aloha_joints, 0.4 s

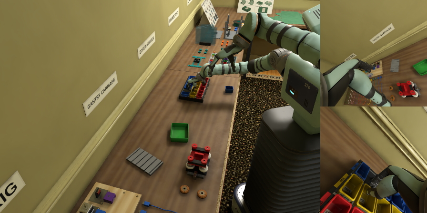R joints -6 54 13 90 52 -63 51, 400 -608 42, 6 -1 -100, 80 -59 5, 0, tips 11 31 105, 20 42 106, 5 45 105. L joints 140 43 -91 88 131 -97 103, 469 -10 514, 0 1 -100, -100 0 0, 81, tips 13 10 103, 18 -89 104, 3 -90 105. Torso joints 267. Base. Camera 848 788 985, -13 -80 -59, -98 19 -4
[2.445, 0.758, -1.584, 1.543, 2.286, -1.701, 1.803, 1.00, 0.013, 0.010, 0.103, 0.018, -0.089, 0.104, 0.003, -0.090, 0.105, -0.104, 0.943, 0.227, 1.571, 0.912, -1.092, 0.892, 0.00, 0.011, 0.031, 0.105, 0.020, 0.042, 0.106, 0.005, 0.045, 0.105, 0.267, 0.000, 0.000, 0.000]

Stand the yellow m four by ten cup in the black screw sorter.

[2.445, 0.757, -1.584, 1.542, 2.286, -1.701, 1.803, 1.00, 0.013, 0.010, 0.103, 0.018, -0.089, 0.104, 0.003, -0.090, 0.105, -0.103, 0.941, 0.226, 1.568, 0.912, -1.090, 0.890, 0.15, 0.012, 0.025, 0.104, 0.019, 0.052, 0.106, 0.005, 0.053, 0.106, 0.267, 0.000, 0.000, 0.000]
